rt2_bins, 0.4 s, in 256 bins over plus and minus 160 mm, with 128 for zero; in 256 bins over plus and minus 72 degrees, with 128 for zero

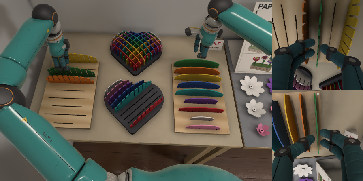R 626 -26 125, 5 -1 -100, 99 9 5, 10, tips 0 -14 146, 12 13 147, -12 13 147. L 509 499 108, -5 -1 -100, 99 9 -5, 10, tips 0 14 146, 12 -13 146, -12 -13 147. Base. Camera 58 170 819, 46 5 -89, 12 -99 1

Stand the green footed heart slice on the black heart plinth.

0 128 128 128 128 128 128 234 128 128 128 128 128 128 128 128 128 128 128 122 128 129 127 236 128 128 128 128 128 128 128 128 128 128 128 128
